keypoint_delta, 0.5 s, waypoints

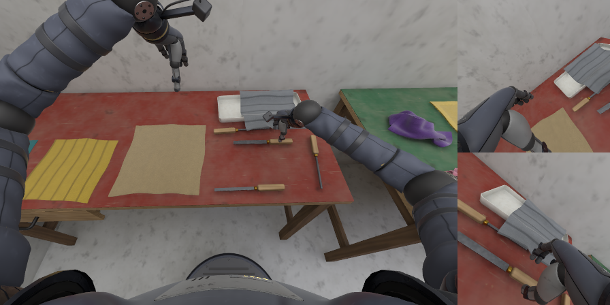R 197 544 485, 0 100 0, -3 0 100, 50, tips 15 15 124, 24 79 125, 6 79 125, -10 40 66, -22 39 60. L -130 279 461, 0 100 0, 0 0 -100, 96, tips 15 12 123, 21 -106 124, 4 -106 125, -13 -107 122, -28 -104 102. Base. Head 0 54. Camera 1406, 0 81 58, 100 0 0

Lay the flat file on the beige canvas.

R500544499501500496501500505t500501500i500500500m500500500r500501500l500500500 L500500500 B500500500 E499500
